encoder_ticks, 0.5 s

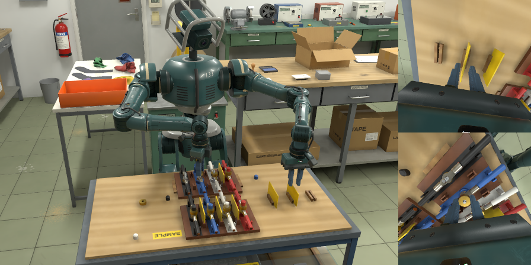R joints 81 20 -88 97 -99 90 -167, 431 -29 80, 0 0 -100, -90 44 0, 25. L joints 85 40 -90 63 89 -85 23, 584 315 90, 1 -1 -100, 1 -100 1, 21. Torso joints 418. Base. Camera 1752 -229 903, -89 13 -44, 15 99 0
2964,2277,1043,3152,922,3067,150,25,3019,2507,1022,2763,3059,1083,2311,21,418,0,0,2048

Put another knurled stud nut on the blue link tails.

2932,2275,1070,3149,895,3084,794,17,3019,2506,1022,2762,3059,1083,2310,21,418,0,0,2048
